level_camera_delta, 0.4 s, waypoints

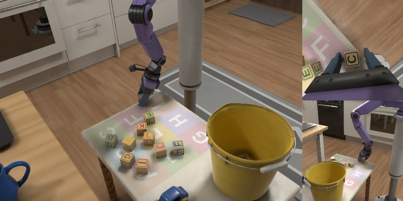R -104 772 1016, -42 91 -4, -8 1 100, 68. Camera 797, -5 61 79, 100 8 0

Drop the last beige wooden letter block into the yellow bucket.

R500500500500500500460
